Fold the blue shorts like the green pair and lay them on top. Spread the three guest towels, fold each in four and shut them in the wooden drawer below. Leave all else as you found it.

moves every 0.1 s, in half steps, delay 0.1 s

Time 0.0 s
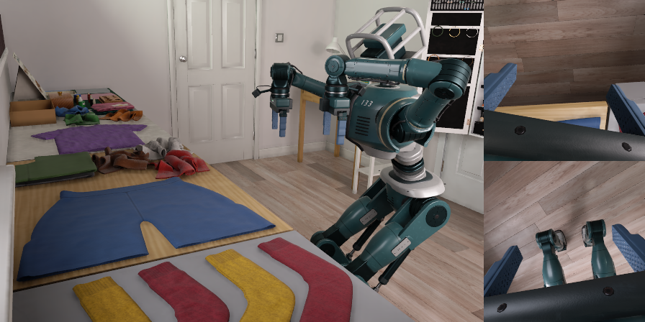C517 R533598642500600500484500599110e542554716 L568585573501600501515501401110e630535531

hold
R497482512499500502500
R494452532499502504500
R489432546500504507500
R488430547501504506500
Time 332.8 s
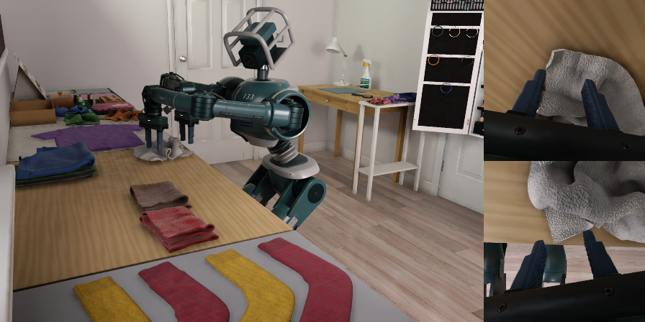C517 R442621693498600502432497574045e414570762 L412621670497600502415496553045e466569615

R498520499502500501500e498502496 L501520498
R500524500 L501524498500498500500
R501522498 L504524498500498500503
R501522498 L504524498
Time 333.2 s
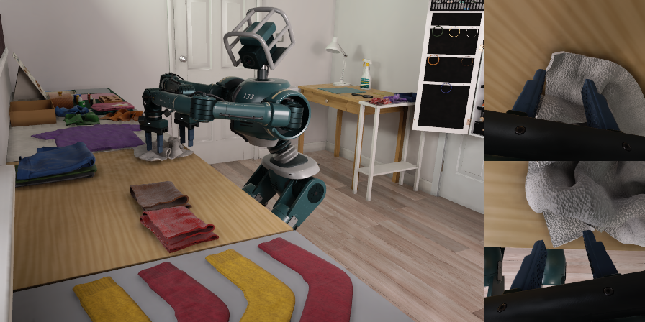C517 R442625693498600503432496574045e414571761 L412625670497600502415496553045e466571614

R500522500 L501524498
R500524500 L501524498
R498522499499502502500 L503522499e501502498
R500514500 L501514498
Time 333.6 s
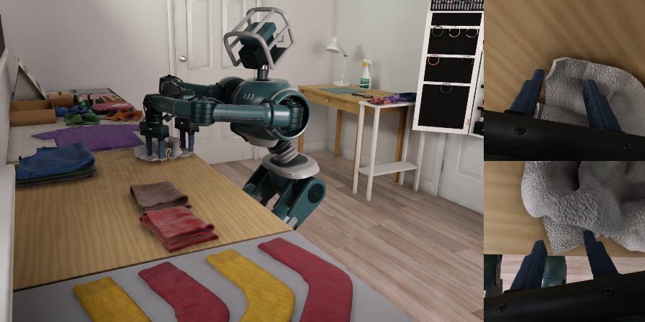C517 R442630693498600503432496574045e414574761 L412630669497600502415496552048e466574613

R500504500500500500500 L500504500
hold
hold
hold
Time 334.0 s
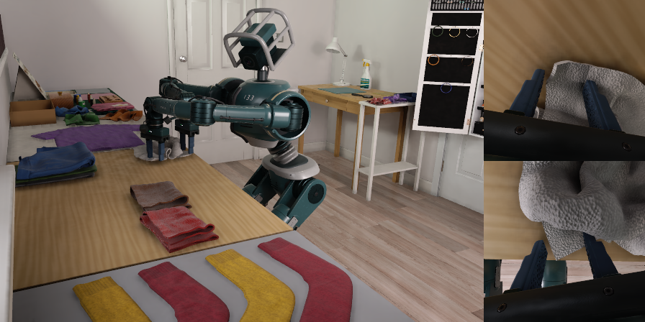C517 R442632693497600503433496574045e414575761 L412632669497600502415496552048e466574613

R500504500 L500504500
R500508500 L500506500
R502508501 L500508500
R502508501 L499508502
R500510500 L499508502
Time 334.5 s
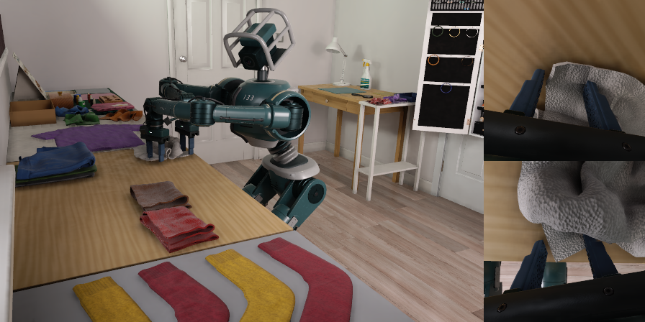C517 R442633693497600503433496574045e413576761 L412633669497600502415496552048e466575613

R500510500 L500510500
R500498500 L500500500
hold
hold
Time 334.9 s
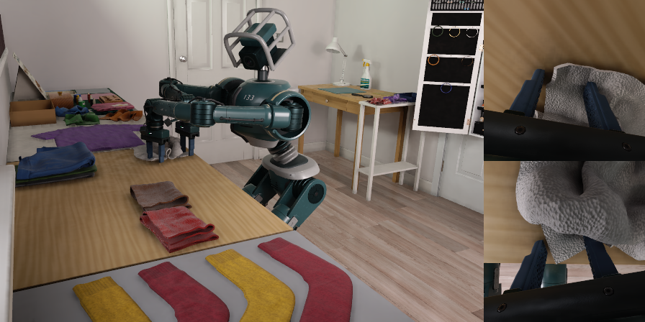C517 R442634693497600503433496574045e413576761 L412634669496600502415496552048e466575613

hold
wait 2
R500502500
R500504500 L501502498
R500504500 L501506498
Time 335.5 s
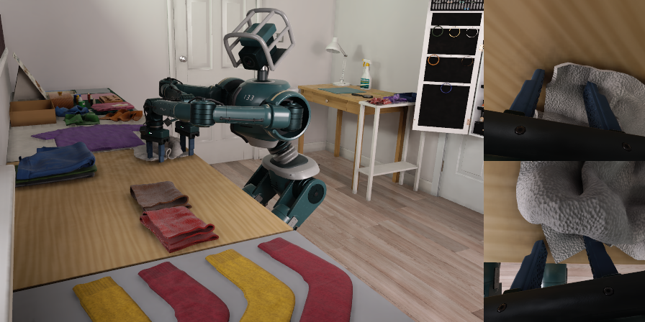C517 R442634693497600503433496574045e413576761 L412634669497600502415496552048e466575614

R500506500 L500506500500500500497
L500506500498500499509
L501506498499500497500
L500506500
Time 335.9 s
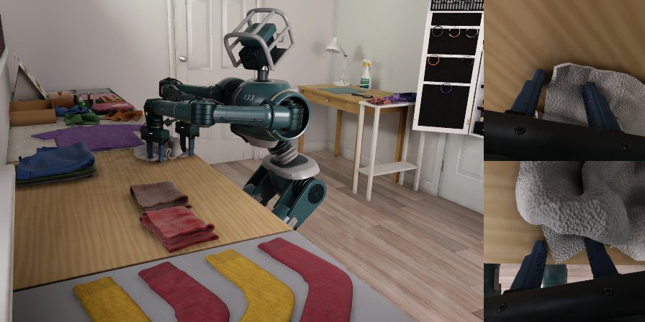C517 R442634693497600503433496574045e413576761 L412634669496600502415496552047e466575613

R500506500
R500506500501500498496 L500508500498500499497
R499506502
R496504502498500499495 L497506501500500500495
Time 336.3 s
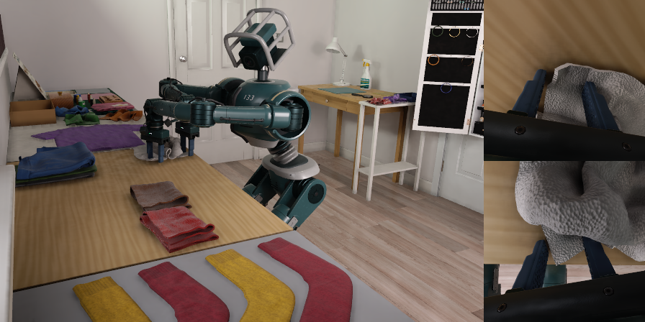C517 R442635693497600504433495574041e413576760 L412634669496600502415496552044e466575613

R495504504 L496508502
R496506502500500500496 L496508502499500497496
R497506505
R498506503500500500496 L497506501500500500496
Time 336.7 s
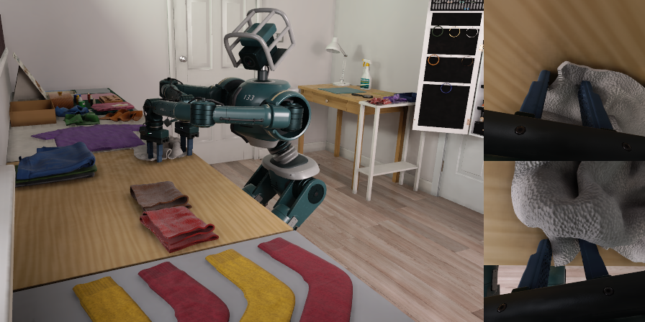C517 R441634694496600504433495574033e414576761 L412634670496600502415496552035e466576614

R495506504 L496508502
R498506503501500498495 L496508502500500500496
R497506505503500499500 L493508503
R498506503502498501496 L496506502500500500497
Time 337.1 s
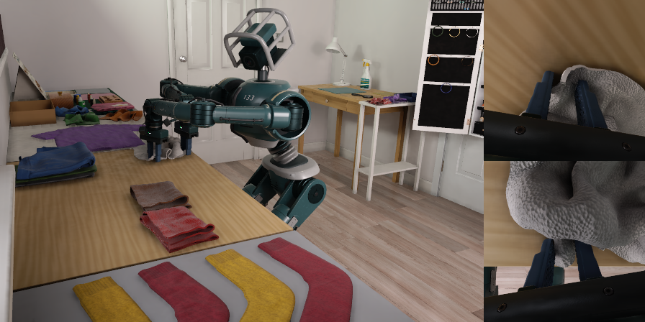C517 R440634694496600504433494574024e414576762 L411634670495600503415494552027e466576614

R495506504 L496508502
R497506505500500500496 L496508502500500500495
R495506504502500501500 L495506504502500501500
R497506505503500499495 L496508502502500501497
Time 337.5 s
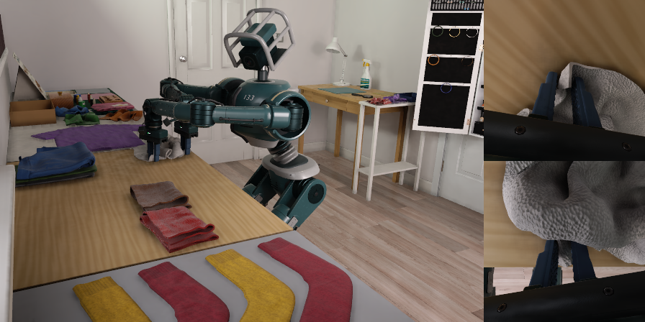C517 R440634695495600505433493574016e414576762 L410634671494600503415493552019e466576615

R497506505504500501500 L496508502
R497506505503500502497 L496506502502500501495
R495506504503500502500 L493508503
R495506504505500503497 L495508504502500504496
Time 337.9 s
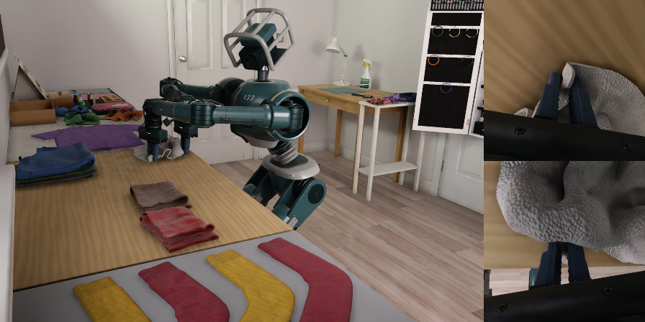C517 R439634696493599507433490574009e414576762 L409634671493600505415491552012e466576615

L495508504502500504500
L496506502502500504496
L496506502
L497508501
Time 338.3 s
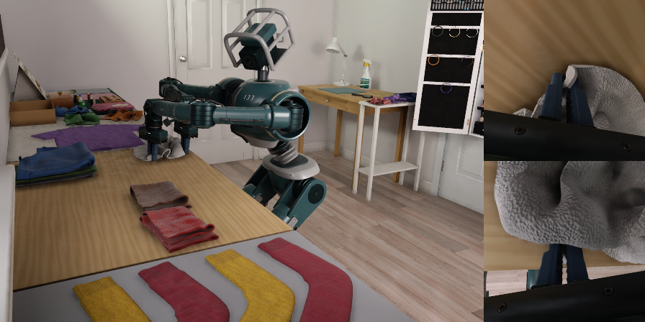C517 R439634696491599509433487573007e413576761 L409634672490599506415488552007e466576614

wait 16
R498508503
hold
R499506502
L497508501
hold
hold
hold
hold
hold
hold
hold
hold
R499508502
hold
R499506502
hold
hold
hold
hold
hold
hold
R499508502
hold
R499506502
hold
hold
hold
hold
hold
R499508502
hold
R499506502
hold
hold
hold
hold
hold
hold
R499508502
hold
R499506502
hold
hold
hold
hold
hold
R499508502
hold
R499506502
hold
hold
hold
hold
hold
R499508502
hold
R499506502
hold
hold
hold
hold
hold
R499508502
hold
R499506502
hold
hold
hold
hold
hold
R499508502
hold
R499506502
hold
hold
hold
hold
hold
R499508502
hold
R499506502
hold
hold
hold
hold
hold
R499508502
hold
R499506502
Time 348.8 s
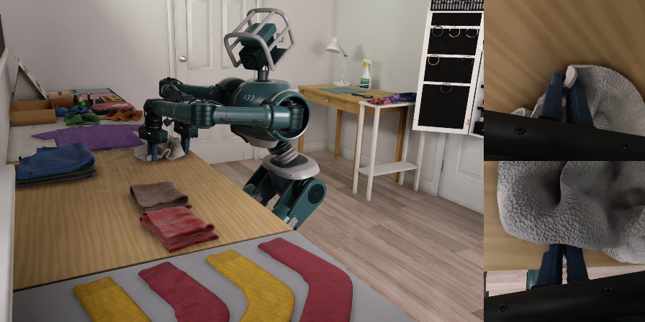C517 R439634696491599509433487573007e413576761 L408634672490599506416488552007e466576614

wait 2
R498492503500496500500 L495492489501498498500
R497476505500492500500 L492476480503496499500
R495466504500492500500 L490468475503494499500
R498462503501492498490 L495464475501494498500
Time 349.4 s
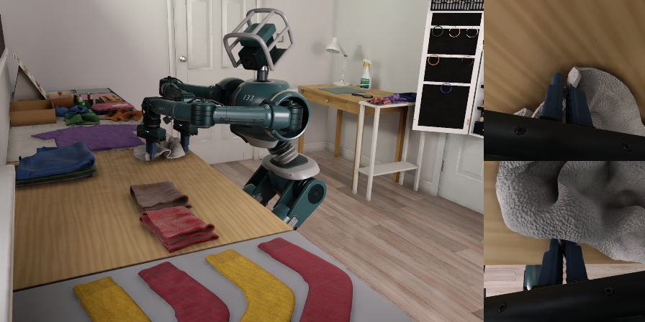C517 R438631697491599509431487571006e414575762 L407631669490599507415488550006e466575612

R496464502501490498500 L493464474501494498500
R496466502500490500500 L494466472500494500490
R494466501500490500500 L496468473500494500500
R494466501500490500500 L498468474501494498500
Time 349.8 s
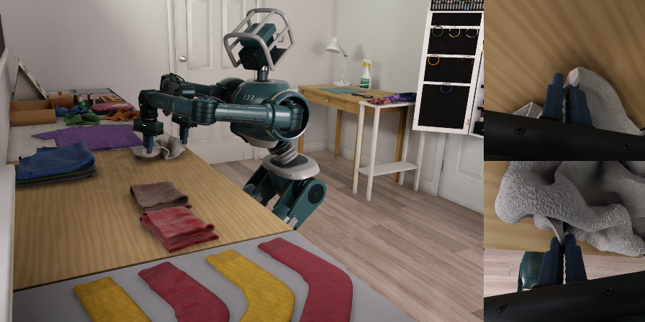C517 R437623698491599508426488566005e415571763 L406623663490599507412488546005e468572609

R494466501500490500500 L498468474501494498500
R494468501500490500500 L499468473502492501500
R491468499502488501500 L500468471501490503500e510480481
R489468498502484504500 L502468472501488503500e514478478
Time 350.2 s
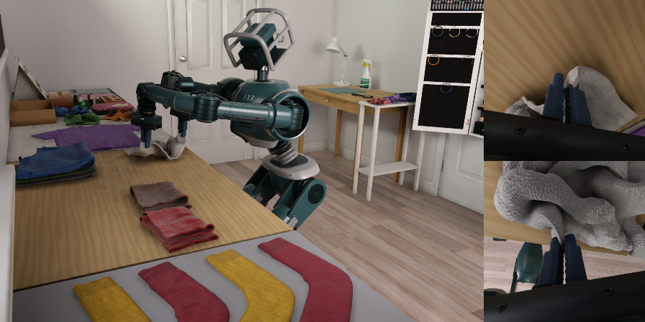C517 R436615698490599507421488560005e416569764 L406616657490599508410487542005e469569606

R488468497502482504500 L501468469501486503500e514480478
R487468498502484504500 L501468469502486504500e517482475
R482468498501484503500 L502468468502486504500
R481468497502482504500 L502468468499486504500
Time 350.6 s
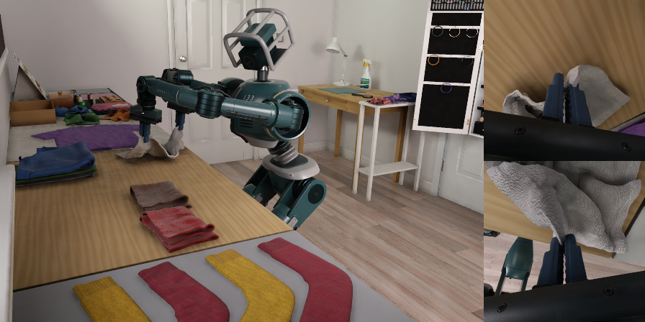C517 R433608697487599507415485550005e416566764 L406608650486599508407484532005e472564601

R479470498502482504500e508476503 L502470468499488504500
R478470497501484506500e512468508 L502470468501488503500
R476468496501484506500e508476506 L502468468502486504500
R474470495502482504500e508480503 L502470468501486506500
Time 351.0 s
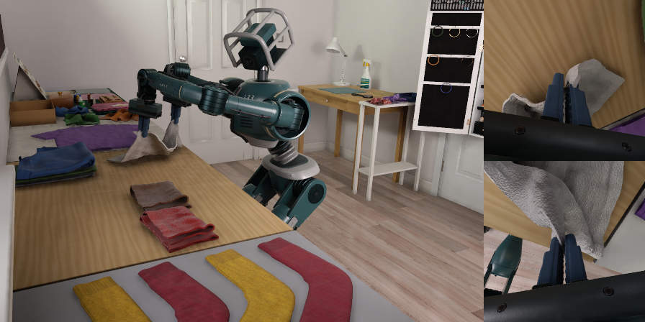C517 R428601696482598506409481538005e418561765 L407601643483598507405482523005e476561596

R473470494502482504500e509476504 L502470468499486504500
R473470494502484504500e506482502 L504470469501486503500
R472472496501484506500e504488501 L504470469502486504500
R472472496501484506500e506486502 L504472469501486506500
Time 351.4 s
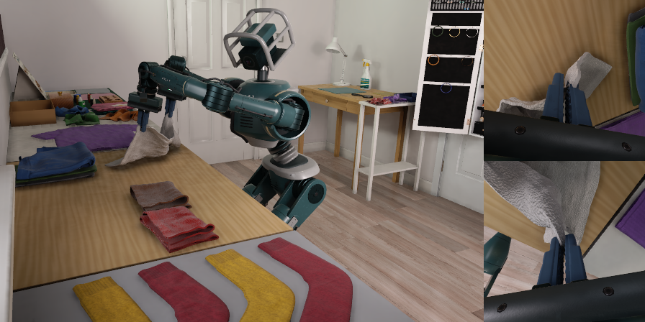C517 R422594695479598505406479526005e419556765 L407595636479598505403479513005e479558592

R472472496502484504500e509480504 L503472471499486504500
R473472494502482504500e507482500 L502472472499488504500
R473472494501482506500 L502472472501486506500
R473472494500482507500 L503472473500486507500
